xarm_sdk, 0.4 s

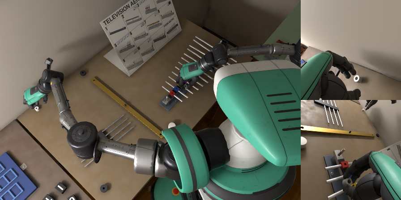R 409 18 896, 0 3 -100, 29 96 3, 7, tips 15 35 124, 25 57 125, 6 57 125, -10 42 56, -22 42 51. L 568 660 853, 1 10 -100, -11 -99 -10, 30, tips 15 -24 125, 23 -69 125, 6 -70 125, -10 -40 66, -21 -39 59. Base. Camera -100 360 1835, 46 -16 -87, -33 -95 0
right.set_servo_cartesian([409.1, 18.3, 895.7, 178.3, -0.4, 163.4])
right.set_gripper_position(63)
right.move_thumb(15.3, 34.7, 123.8)
right.move_index(24.9, 56.7, 125.4)
right.move_middle(5.7, 56.9, 125.2)
right.move_ring(-10.3, 42.1, 56.2)
right.move_little(-21.7, 41.7, 51.0)
left.set_servo_cartesian([568.0, 660.2, 853.3, -174.3, 0.0, -6.4])
left.set_gripper_position(266)
left.move_thumb(14.8, -24.2, 124.8)
left.move_index(23.4, -68.8, 125.5)
left.move_middle(6.1, -69.6, 125.2)
left.move_ring(-9.7, -40.3, 65.9)
left.move_little(-21.3, -38.9, 59.4)
base.move(0.0, 0.0, 0.0)

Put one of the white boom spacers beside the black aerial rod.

right.set_servo_cartesian([458.9, -54.1, 903.5, 178.4, -0.5, 128.6])
right.set_gripper_position(0)
right.move_thumb(17.0, 50.4, 118.1)
right.move_index(22.3, 47.2, 121.7)
right.move_middle(5.5, 49.6, 122.0)
right.move_ring(-10.6, 42.3, 56.0)
right.move_little(-20.9, 41.6, 51.1)
left.set_servo_cartesian([567.1, 683.8, 839.0, -173.9, -0.1, -5.4])
left.move_thumb(14.9, -24.1, 124.8)
left.move_middle(6.0, -69.7, 125.2)
left.move_ring(-9.8, -40.4, 66.0)
left.move_little(-21.0, -38.9, 59.4)
base.move(0.0, 0.1, 0.0)
